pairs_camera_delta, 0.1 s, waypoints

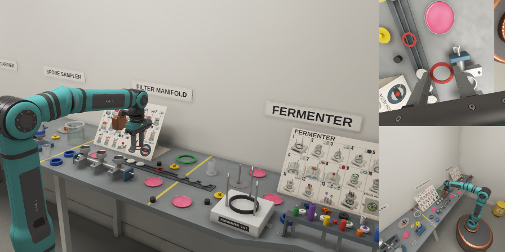R -239 91 1507, -2 94 33, -51 27 -82, 42. Base. Camera 745, 3 -94 -33

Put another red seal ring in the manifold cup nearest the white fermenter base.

position x=-74 y=+0 z=-6 rotation rx=-0.2 ry=+1.1 rz=+0.6 grip=-2 | base forward=+0 left=+0 turn_left=+0.0
